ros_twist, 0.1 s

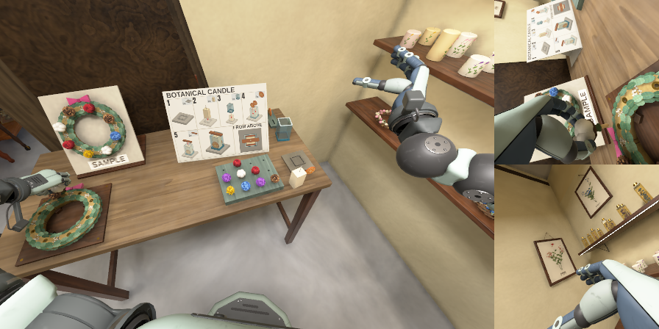R 553 -205 498, 80 60 0, 55 -74 39, 81, tips 13 -10 103, 18 89 104, 3 90 105, -11 90 102. L 394 648 152, 28 50 -82, -87 49 -1, 29, tips 13 -17 104, 20 -59 105, 5 -59 105, -9 -36 47. Base. Camera 129 10 674, 63 7 -77, 11 -99 0

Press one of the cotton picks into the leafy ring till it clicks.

right_twist: {linear: {x: 0.000, y: 0.000, z: 0.000}, angular: {x: 0.00, y: 0.00, z: 0.00}}
right_gripper: {position: 0.081}
right_thumb: {thumb_x: 0.000, thumb_y: 0.000, thumb_z: 0.000}
right_index: {index_x: 0.000, index_y: 0.000, index_z: 0.000}
right_middle: {middle_x: 0.000, middle_y: 0.000, middle_z: 0.000}
right_ring: {ring_x: 0.000, ring_y: 0.000, ring_z: 0.000}
left_twist: {linear: {x: -0.090, y: 0.213, z: -0.041}, angular: {x: -0.01, y: -0.07, z: 0.18}}
left_gripper: {position: 0.014}
left_thumb: {thumb_x: 0.000, thumb_y: 0.000, thumb_z: 0.000}
left_index: {index_x: 0.000, index_y: 0.000, index_z: 0.000}
left_middle: {middle_x: 0.000, middle_y: 0.000, middle_z: 0.000}
left_ring: {ring_x: 0.000, ring_y: 0.000, ring_z: 0.000}
cmd_vel: {linear: {x: 0.000, y: 0.000}, angular: {z: 0.00}}
